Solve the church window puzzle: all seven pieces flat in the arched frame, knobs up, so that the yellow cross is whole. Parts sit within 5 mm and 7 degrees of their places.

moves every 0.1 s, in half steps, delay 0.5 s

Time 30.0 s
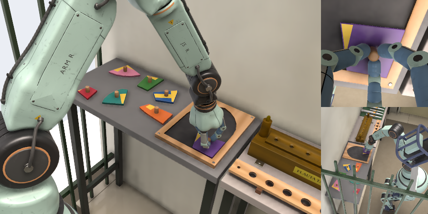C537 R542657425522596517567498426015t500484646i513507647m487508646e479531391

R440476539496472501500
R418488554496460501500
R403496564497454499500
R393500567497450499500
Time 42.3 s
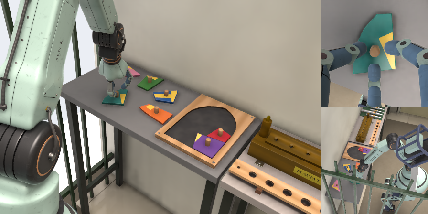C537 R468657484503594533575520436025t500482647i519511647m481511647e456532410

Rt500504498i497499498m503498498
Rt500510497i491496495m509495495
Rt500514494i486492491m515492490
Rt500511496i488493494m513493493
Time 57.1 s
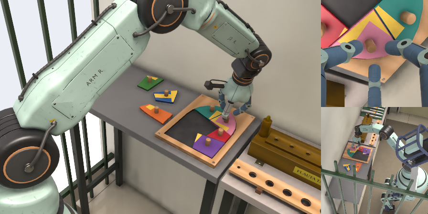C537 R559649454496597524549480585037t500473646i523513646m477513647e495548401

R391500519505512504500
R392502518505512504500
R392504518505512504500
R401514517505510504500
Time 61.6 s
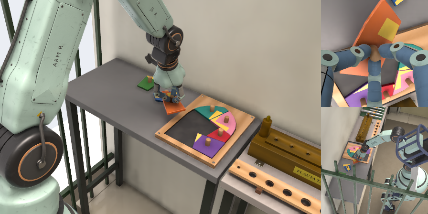C537 R517646458518595524597479509010t500487646i513507645m491505646e466527395

R527524490500542500500
R518524495500530500500
R509520496500518500500
R503512498500508500500
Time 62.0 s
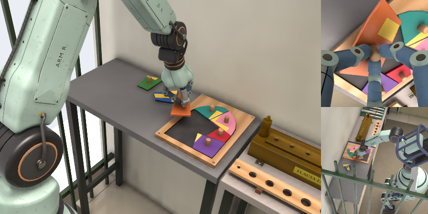C537 R526647455526596512591480464010t500487646i513507645m491505646e468529398

hold
hold
hold
R501506502501500502500
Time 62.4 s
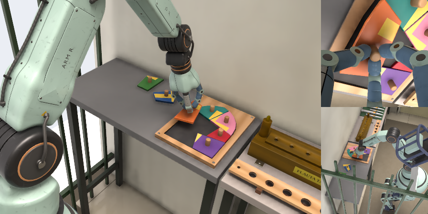C537 R530652453528596506581480444010t500487646i513507645m491505646e472533402

R502512503502498503500
R501516502
R500518500501500502500
R500518500
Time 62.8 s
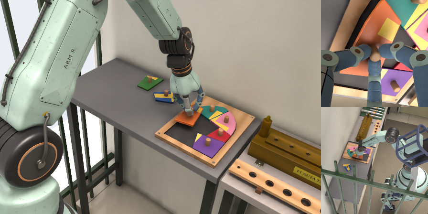C537 R530653453528596505579480442010t500487646i513507645m491505646e472533402

R501516502
R500514500
R498510501
R499506503
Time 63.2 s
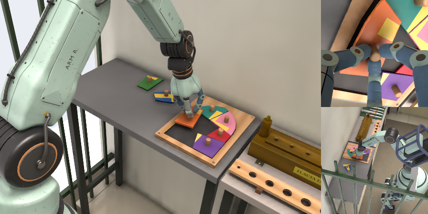C537 R530656454526596506580482443010t500487646i513507645m491505646e474535404

R499504506
hold
hold
hold
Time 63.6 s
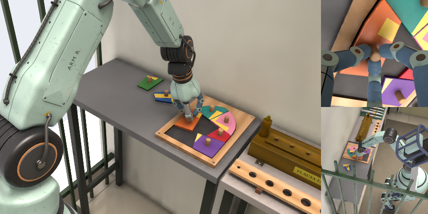C537 R530659454526596506580482442010t500487646i513507645m491505646e475536405

R500500500t500506497i493496496m507495496
R500498500t500499500i499500500m501500500
R500492500t500498500i502501500m498501500
R500486500t500496500i503502500m497502500
R500474500t500490500i509505500m489507500
R498462501t500489500i510505500m487507500
R497456507i507504500m490505500
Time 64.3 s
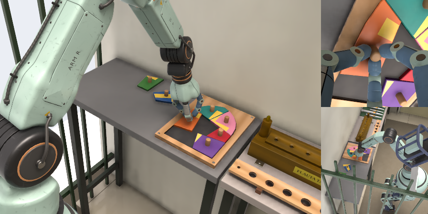C537 R530660454526596506580482443011t500486646i513508646m490506646e475537406

R491456515
R483464533502502499500i501501501
R474474551506506498500t500500501
R463488567508508497500
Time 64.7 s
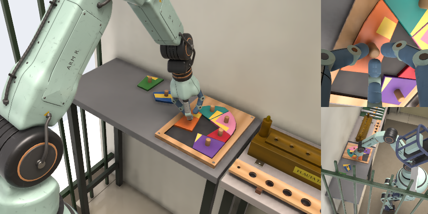C537 R530654455526596507580482443030t500476646i521512646m482511646e473534403

R457498581507508496500
R454504583507506496500
R453506586509506496500
R460514574509506496500
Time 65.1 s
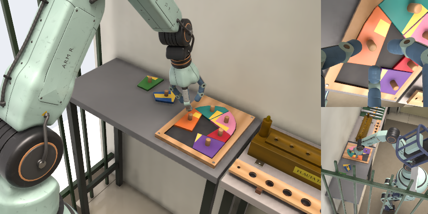C537 R527646461527596508579483441038t500473646i524514647m477513646e469532403

R467522560508506497500
R475524543506504498500
R486522526
R494512513
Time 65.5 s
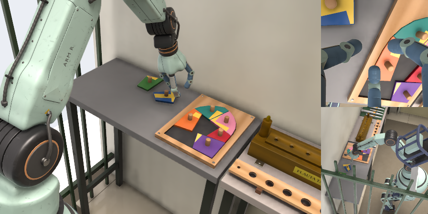C537 R517646479530595511575484435038t500473647i524514647m477513646e467536410

R498504504
hold
hold
R502510499t500506500i495497500m504498501
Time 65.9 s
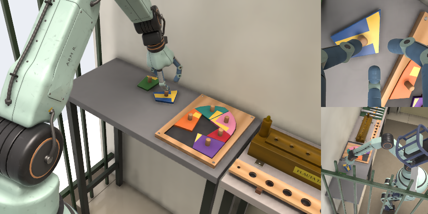C537 R512651489532594514572485432038t500473647i524514647m477513646e466540417

R501522497
R501530497t500506500i495497500m504498500
R502530499t500506500i495497500m505497500
R500526500t500506500i495497500m505497500
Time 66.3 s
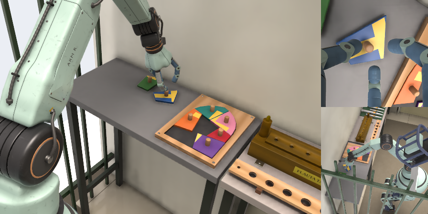C537 R511652490532594514572485433038t500473647i524514647m477513646e466541417

R500522500t500506500i495497500m505497500
R500516500t500506500i495497500m505497500
R500510500t500506500i495497500m505497500
Rt500500499i495497499m505497499
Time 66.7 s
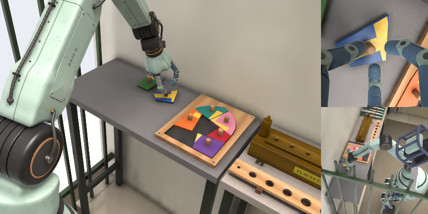C537 R512657490532594514572485433026t500481647i518511647m481511647e467543419

Rt500503498i496497498m504498498
Rt500508496i489494494m509495495
R500502500t500513494i484491490m514492491
Rt500510495i487493492m511493493
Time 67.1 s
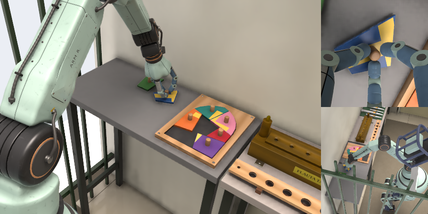C537 R512661490532594514572485433013t500488647i514508648m486508647e467545421

Rt500509496
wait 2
R500494500
R502484499
R506468494500498500500
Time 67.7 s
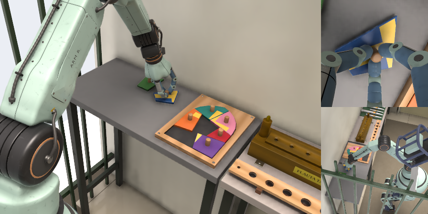C537 R512661490532594514572485433010t500489646i513507647m488507646e467545421

R510458486500492500500
R522456469500480500500
R535460451498470501500t500511495i487492493m513493493
R549462432499460503500t500512494i485491492m515492492
R557470422498454504500t500513493i484490490m516491490
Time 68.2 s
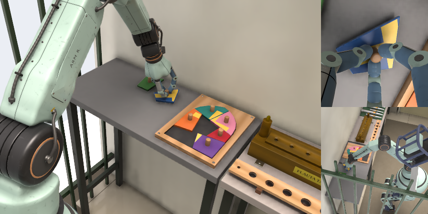C537 R512659489532594514573485433010t500489647i512507646m488507646e467543419

R561482417497450502500
R561494417497448502500
R562504419496448501500
R558512421496450501500
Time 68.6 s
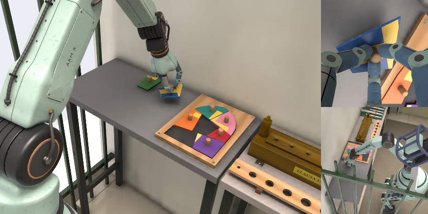C537 R517649481528594519583486446010t500489647i512507646m488507646e468535408

R553520427496454501500
R543524441498462501500
R530524459497474499500
R519520474497484499500
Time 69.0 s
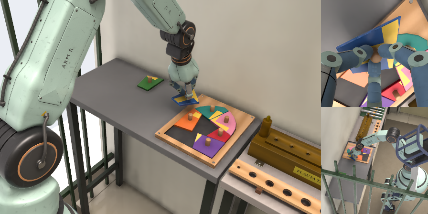C537 R530646463518595527597487480010t500489646i512507646m488507646e474532399

R508512487
R503504498500498500500
hold
hold
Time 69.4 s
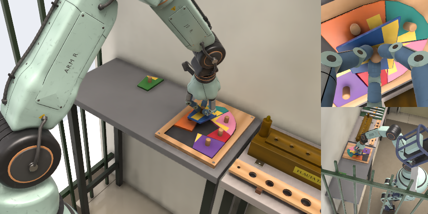C537 R540651449508595529599488511010t500489646i512507646m488507646e481534396

R498506501498496501500
R499512503495494503500
R501516502495494503500
R501516502497496502500
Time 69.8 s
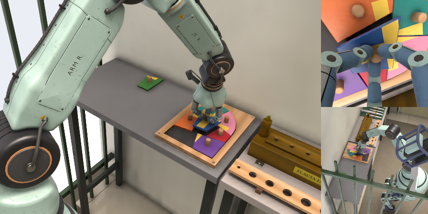C537 R542653447507595529598488516010t500489646i512507646m488507646e483535396

R500516500
R500514500
R500512500
R500510500
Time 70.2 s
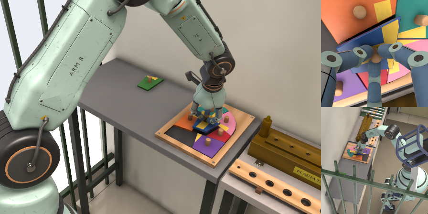C537 R542656447504596527597490520010t500489646i512507646m488507646e485537397

R500506500
R500502500
R500502500
hold
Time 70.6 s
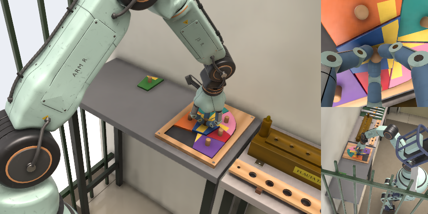C537 R542658447504596526597491520010t500489646i512507646m488507646e486539398

hold
R500500500t500506497i492495496m508495496
R500498500t500500501i499500500m501500500
R500492500t500498500i502501500m498501500
R500486500t500496500i503502500m497502500
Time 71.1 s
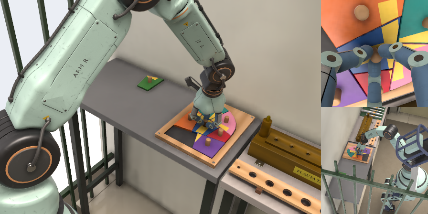C537 R542659447504596526597491520010t500489646i512507646m488507646e487539398

R500474500t500488499i509505499m491505499
R498462501t500485500i511506500m489506500
R495454508t500489500i508504500m493504500
R488456518500498500500
R472468537501498502500t500499500
R457480559502496503500
